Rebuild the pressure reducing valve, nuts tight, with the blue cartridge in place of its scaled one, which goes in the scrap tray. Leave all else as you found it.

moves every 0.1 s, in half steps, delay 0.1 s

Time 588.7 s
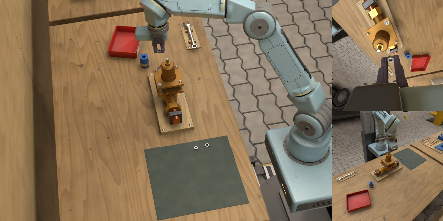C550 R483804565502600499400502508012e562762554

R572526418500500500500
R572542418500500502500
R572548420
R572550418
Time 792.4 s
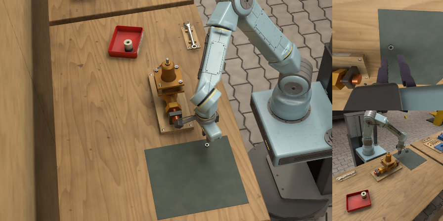C550 R515860514501600500542500409020e539766579

R500522502
R500508500
R500504500
R500502500
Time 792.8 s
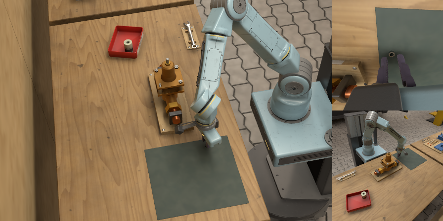C550 R515864514501600500542500409020e537768579

hold
hold
R502510500
R504520498500498500500
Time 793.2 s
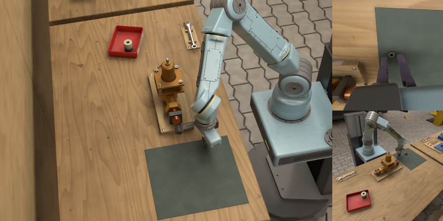C550 R516865515500600500542500409020e537768578

R504518496
R502512496
hold
hold
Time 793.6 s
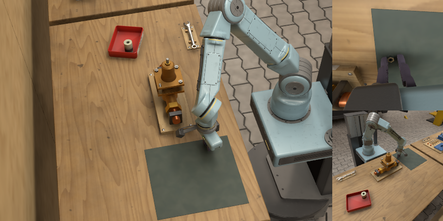C550 R516868514501600500543500409020e535769577

R500500500
R500500500500500500488
hold
hold
hold
